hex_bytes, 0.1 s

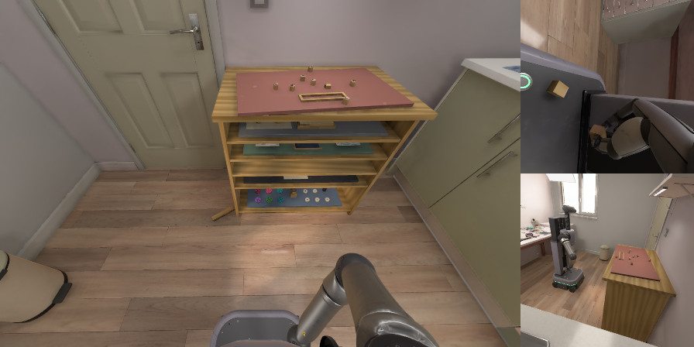R 77 891 -130, -51 82 -25, 45 0 -89, 6, tips 13 25 105, 13 50 106, 5 37 59, -8 34 52. Base. Head 0 48. Camera 1217, 0 74 67, 100 0 0

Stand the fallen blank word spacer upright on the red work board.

8147D97DD800800800FFF800800800800800800800800800800800800800800800800800
